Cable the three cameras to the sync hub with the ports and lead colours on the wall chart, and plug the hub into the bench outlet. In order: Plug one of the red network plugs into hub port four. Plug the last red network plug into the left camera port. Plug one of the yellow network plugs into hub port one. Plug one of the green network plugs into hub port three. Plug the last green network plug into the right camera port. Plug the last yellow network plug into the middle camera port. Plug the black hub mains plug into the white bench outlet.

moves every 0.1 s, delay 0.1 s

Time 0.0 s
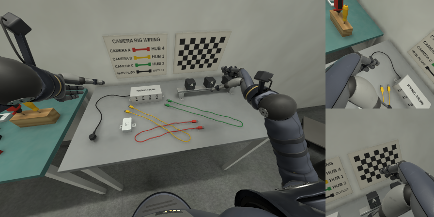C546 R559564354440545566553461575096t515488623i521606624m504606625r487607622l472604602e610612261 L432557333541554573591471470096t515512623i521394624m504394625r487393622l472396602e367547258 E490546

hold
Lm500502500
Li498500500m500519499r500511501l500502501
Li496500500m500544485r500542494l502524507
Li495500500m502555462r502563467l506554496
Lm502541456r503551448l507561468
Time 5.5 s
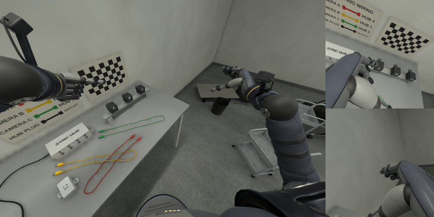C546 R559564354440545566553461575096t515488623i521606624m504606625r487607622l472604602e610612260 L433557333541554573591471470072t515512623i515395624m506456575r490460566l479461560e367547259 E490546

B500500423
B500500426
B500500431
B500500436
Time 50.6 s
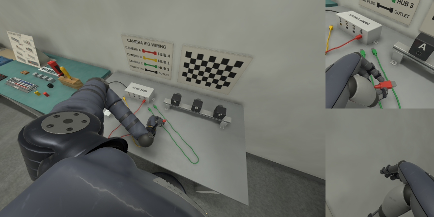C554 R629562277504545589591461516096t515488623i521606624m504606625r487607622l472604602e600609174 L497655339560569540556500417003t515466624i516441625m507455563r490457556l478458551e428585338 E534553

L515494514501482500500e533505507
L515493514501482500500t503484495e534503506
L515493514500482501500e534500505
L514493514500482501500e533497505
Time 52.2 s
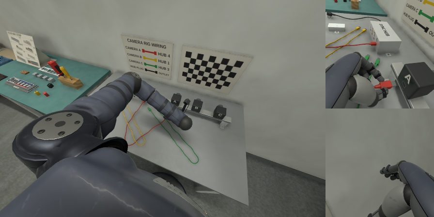C554 R629562277503545589591461516096t515488623i521606624m504606625r487607622l472604602e600609174 L512650359523570568594501466003t515466624i516441625m507455563r490457556l478458551e463581343 E534553

L506500506e509493501
L505500507500499499500e508493501
L503500506e507494501
L502499504e505492502
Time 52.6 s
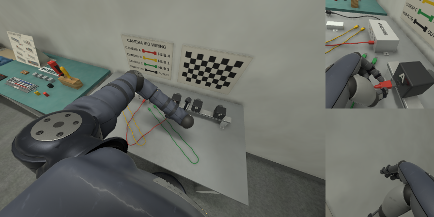C554 R629562277503545589591461516096t515488623i521606624m504606625r487607622l472604602e600609174 L515650361523569568595500468003t515466624i516441625m507455563r490457556l478458551e466579343 E534553

L501500504e505494501
L501500504e505494501
L502500505e504495501
L502500505
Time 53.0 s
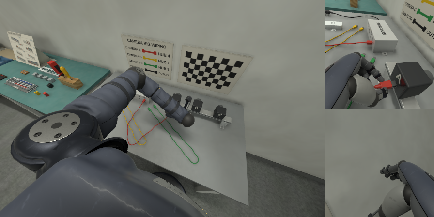C554 R629562277504545589591461516096t515488623i521606624m504606625r487607622l472604602e600609174 L516650363523569568595500468003t515466624i516441625m507455563r490457556l478458551e468576344 E534553

hold
hold
L501500503
Lt504484495i502515495
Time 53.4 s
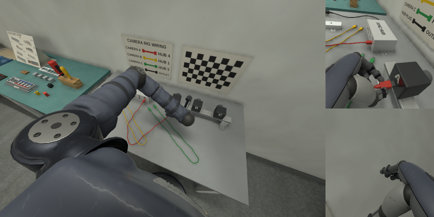C554 R629562277504545589591461516096t515488623i521606624m504606625r487607622l472604602e601609174 L516650364523570568595500468003t515466624i516441625m507455563r490457556l478458551e469575345 E534553

Lt505480493i503518493
L503500505500498500500t506471487i505527487
L505500508500496500500t506471487i505529486
L506500509500495500500t506470487i505530485
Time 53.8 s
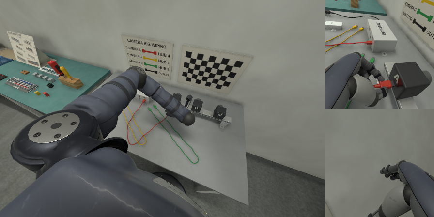C554 R629562277504545589590461516096t515488623i521606624m504606625r487607622l472604602e601609175 L517649365522570568595500469002t515465623i516440625m507455563r490457556l478458551e469575345 E534553

L506500509501495500500t506471487e510498498
L506501510501496499500e511494499
L507502512e510495499
L506502513501499500500e507498499
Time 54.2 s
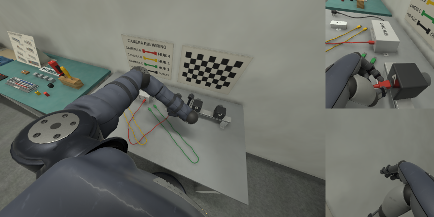C553 R629562277504545589590461516096t515488623i521606624m504606625r487607622l472604602e601609175 L518650366518570570597500475002t514464623i516440625m507455563r490457556l478458551e473575345 E534553

L504503513t505472487i506531485
L503501511500501499500
L502500511500502499500
L503500511501500500500
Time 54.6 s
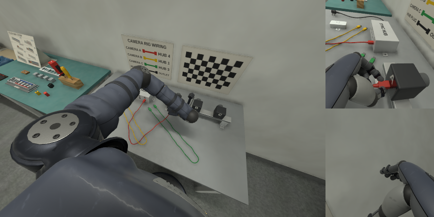C553 R629562277504545589590461516096t515488623i521606624m504606625r487607622l472604602e601609175 L518650368518570569597500475001t512463623i515439625m507455563r490457556l478458551e474574345 E534553

L504499510501499500500
L505500509
L505501509
hold
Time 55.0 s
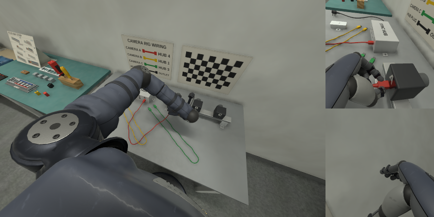C553 R629562277504545589590461516096t515488623i521606624m504606625r487607622l472604602e601609175 L518649367517570569597500476001t511463622i515439626m507455563r490457556l478458551e474574344 E534553

hold
hold
L502501505500500500500
L500501501
L499501498
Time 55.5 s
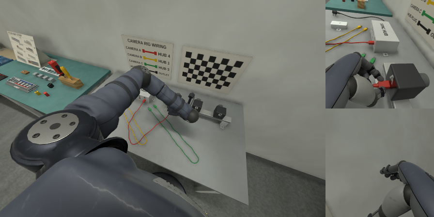C553 R629562277504545589590461516096t515488623i521606624m504606625r487607622l472604602e601609175 L518649367516570569597500477001t511463623i516439626m507455563r490457556l478458551e474574344 E534553

L499500497
L499500497
hold
hold
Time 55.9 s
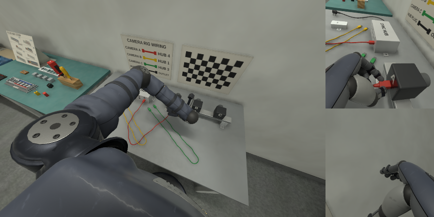C554 R629562277503545589591461516096t515488623i521606624m504606625r487607622l472604602e600609174 L517650365517570570597500476001t513463623i516439626m507455563r490457556l478458551e473574343 E534553

Lt504472487
Lt503478491i504525489
L500499499t501492498i501509498
Lt500501500i500499500
Lt500502500i500498500
Lt501503500i500497500
L500500499t501504500i500497500
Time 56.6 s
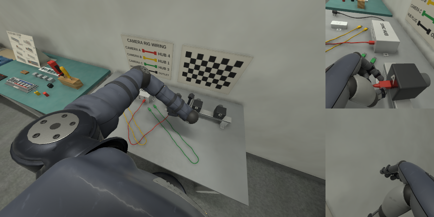C554 R629562277503545589591461516096t515488623i521606624m504606625r487607622l472604602e600609174 L517649366517570570597500476004t513465623i516437626m507455563r490457556l478458551e473574344 E534553

Lt501507500i499494499m500501505r500502504l501502502
Lt501507500i499496499m500501504r500501504l500501503
Lt501505501m500500506r500502507l501502506
L499499499t501504501i500498500m500500503r500500504
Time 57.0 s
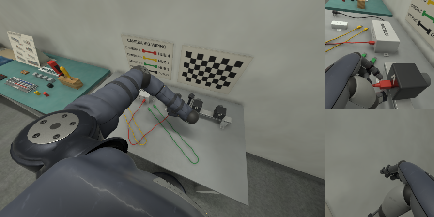C554 R629562277503545589591461516096t515488623i521606624m504606625r487607622l472604602e600609174 L517649365517570570597500476013t514472623i515432625m507456566r490458559l478460553e473574344 E534553

L496492495t501503501r500500503l500500503
L490485492m500500502r500500502l500500502e496484505
L478485497500497500500r500500502l500500502e490479507
L465489505500494500500m500500502
